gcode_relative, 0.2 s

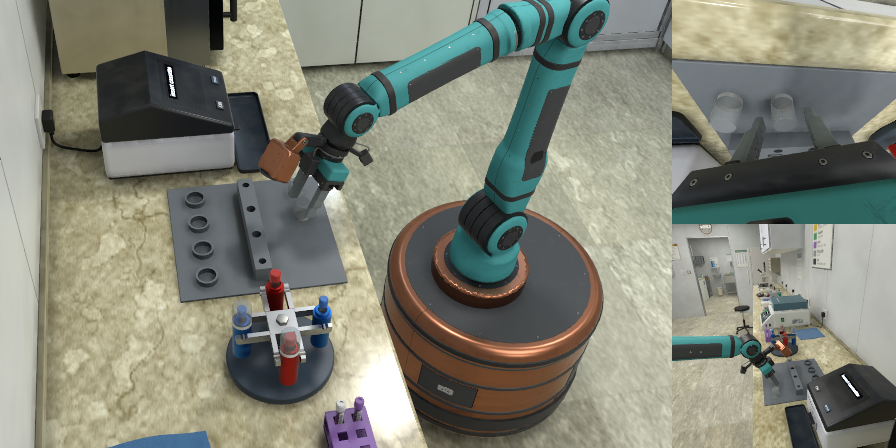R 624 128 44, 41 9 -91, -22 97 0, 54. Camera 1034 1314 1225, -27 -66 -70, -95 31 8

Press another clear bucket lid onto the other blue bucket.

G91 G1 X-0.4 Y-0.1 Z-3.1
